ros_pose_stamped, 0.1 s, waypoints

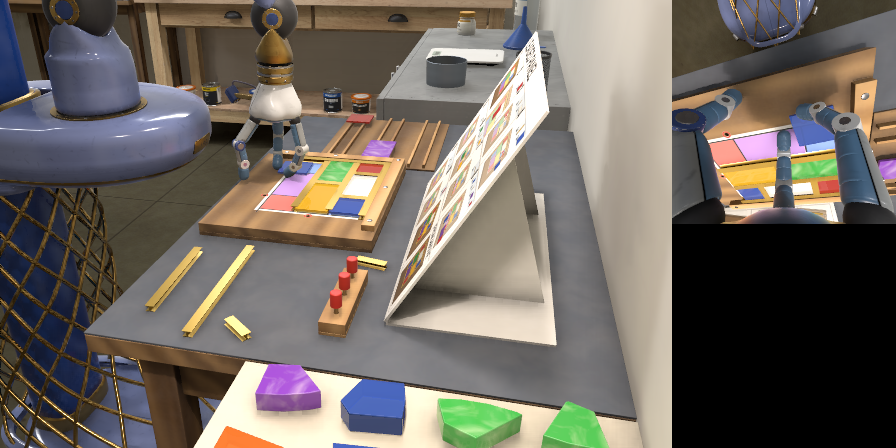R 362 42 32, -4 -3 -100, 70 71 -5, 56, tips 0 -60 147, 21 12 147, -21 12 146. Base. Camera 739 -929 435, -24 86 -45, 97 26 -2
pose: {position: {x: 0.3619, y: 0.0424, z: 0.0316}, orientation: {x: -0.377, y: -0.926, z: 0.022, w: 0.012}}
gripper: {position: 0.0561}
thumb: {thumb_x: 0.0000, thumb_y: -0.0600, thumb_z: 0.1467}
index: {index_x: 0.0213, index_y: 0.0120, index_z: 0.1467}
middle: {middle_x: -0.0206, middle_y: 0.0116, middle_z: 0.1465}
base: {forward: 0.0000, left: 0.0000, turn_left: 0.000}

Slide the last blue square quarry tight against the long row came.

pose: {position: {x: 0.3779, y: 0.0428, z: 0.0297}, orientation: {x: -0.390, y: -0.921, z: 0.021, w: 0.011}}
gripper: {position: 0.0570}
thumb: {thumb_x: 0.0000, thumb_y: -0.0603, thumb_z: 0.1459}
index: {index_x: 0.0214, index_y: 0.0128, index_z: 0.1469}
middle: {middle_x: -0.0212, middle_y: 0.0121, middle_z: 0.1468}
base: {forward: -0.0003, left: -0.0004, turn_left: 0.000}
